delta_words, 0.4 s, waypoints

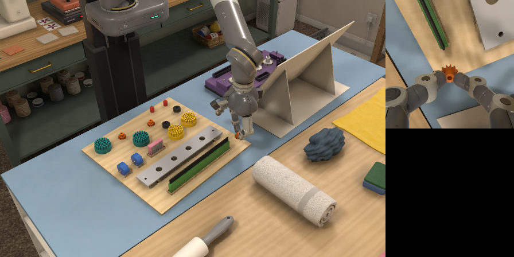R 115 882 1047, -2 100 6, -33 -6 94, 9, tips 0 -17 175, 30 108 170, 0 15 178, -30 101 174. Base. Camera 1808, -3 64 77, 100 4 0

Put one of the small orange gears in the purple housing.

R right 3 up 85 away 21 ccw 1 close 9t500507498i500496503m500489496r500496502 B500500500
